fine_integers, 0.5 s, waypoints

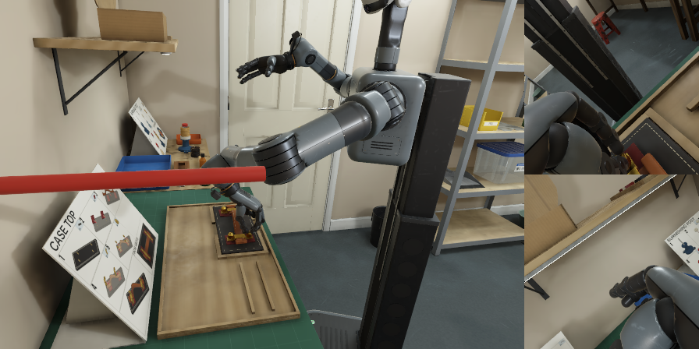R 461 -118 1330, 35 85 -40, 91 -40 -5, 96, tips 17 -13 122, 29 106 124, 6 107 125, -18 107 121. L 401 159 878, -1 2 -100, 97 26 0, 5, tips 22 -38 123, 24 -58 124, 6 -61 124, -13 -42 57. Base. Camera 218 1036 1440, 15 -91 -38, -98 -19 5
46146,-11819,132967,-18633,-11703,-11780,9600,1684,-1269,12194,2906,10595,12350,560,10699,12462,-1797,10678,12109,40125,15885,87823,-19010,-24815,-174,472,2173,-3826,12284,2449,-5790,12404,560,-6107,12378,-1349,-4225,5695,0,0,0

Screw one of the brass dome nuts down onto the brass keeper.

46126,-11839,132976,-18637,-11703,-11785,9600,1682,-1267,12195,2905,10593,12351,560,10697,12462,-1797,10676,12109,40007,15940,87693,-8286,-30225,-97,386,2183,-3884,12177,2449,-5789,12304,560,-6068,12374,-1348,-4229,5687,3,0,0
